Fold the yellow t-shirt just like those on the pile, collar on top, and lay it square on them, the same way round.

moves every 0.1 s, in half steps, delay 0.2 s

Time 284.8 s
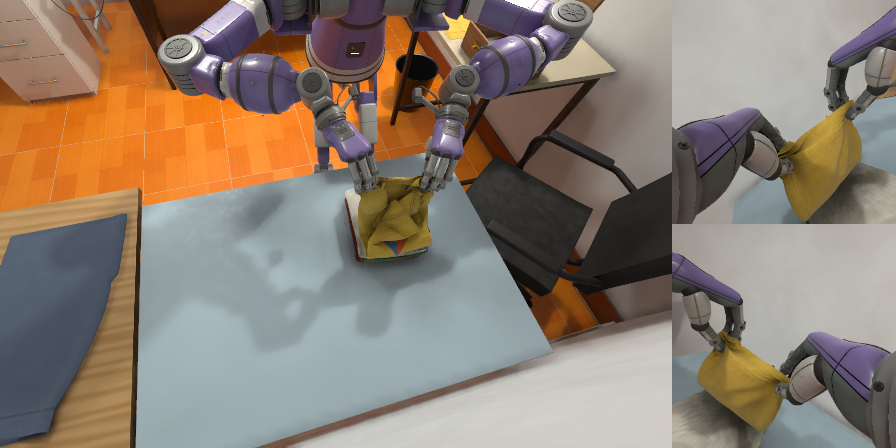C562 R522635351533584458535447422002t515541623i521558625m504558625r487553622e424611411 L554638353479585451515552584003t516461624i521442625m504443625r487448622e633599435

R505468465506502503500 L505472465507502499500
R505466465506502503500 L505470465507502499500
R505466462506502503500r500499500 L506470463507502499500
R506472463504502501500t501510497 L505474465504502499500
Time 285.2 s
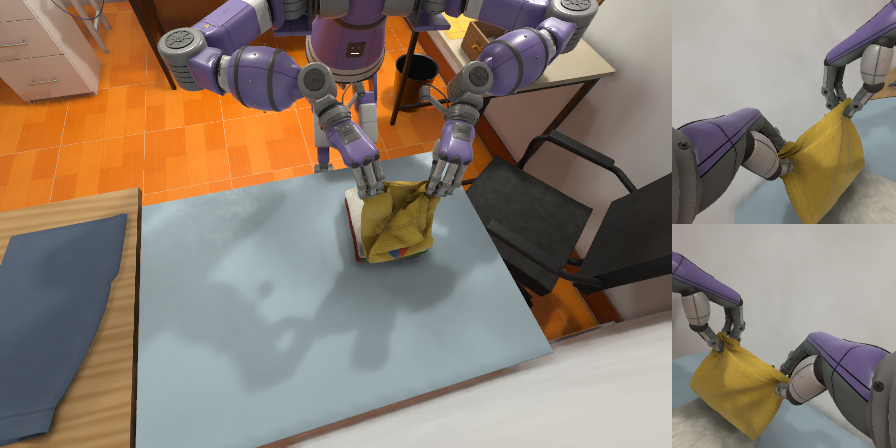C562 R523628343530587461535452420002t515540623i521558625m504557625r487553622e428605407 L555631346480587455516548586003t516461624i521442625m504443625r487448622e630593432

R506474463504502501500 L505476462504502499500
R505478462506502503500i500492497e513488490 L505482462507502499500e479470484
R505486462506502503500m500496498e524478485 L505488462507502499500e478470483
R505492459504504501500 L505492459504502499500
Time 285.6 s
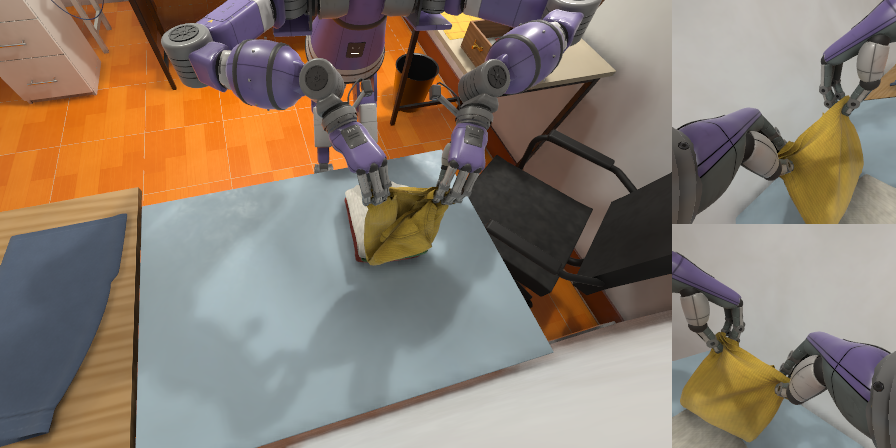C562 R524623335528589465535456417002t515540624i521558625m504557625r487552622e433601403 L556627338480589460518544588003t516461624i521443625m504443625r487448622e626588429

R506496458504504501500 L506496455504504499500
R506500458504504501500 L508500453504504499500
R506500458503504500500 L506500452503504500500
R506500458503504500500 L505500453503504500500
